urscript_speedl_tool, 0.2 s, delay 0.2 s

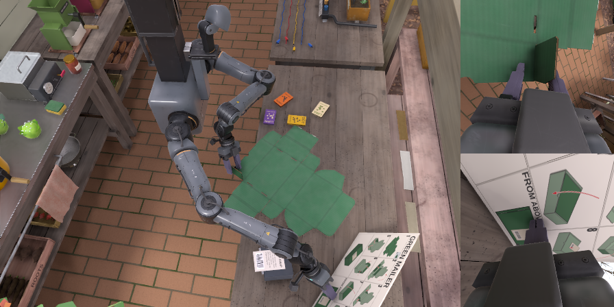R 239 1322 219, 53 68 -51, 47 -73 -49, 1. L -108 1372 775, 15 82 -55, -70 -30 -64, 46. Base. Camera 1408, -8 85 53, 100 9 0

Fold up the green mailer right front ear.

speedl(in_tool([-0.002, 0.056, 0.066, -0.26, 0.01, 0.01]), a=5) # right
rq_move(241) # right
speedl(in_tool([0.005, 0.000, -0.003, 0.00, 0.00, 0.00]), a=5) # left
rq_move(92) # left
set_base([0.000, 0.000, 0.00])
